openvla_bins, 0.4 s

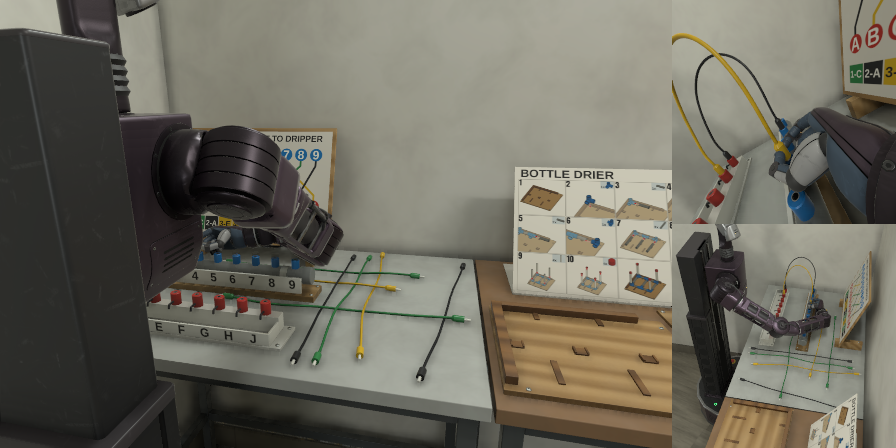R -327 57 1021, -69 46 -55, -70 -26 66, 1, tips 17 29 90, 15 49 93, 6 38 53, -8 36 47, -18 35 43. Base. Camera 420, -1 -96 -27

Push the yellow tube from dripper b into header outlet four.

127 131 130 129 128 127 0 128 128 128 128 128 128 128 128 128 128 128 128 128 128 128 128 128 128
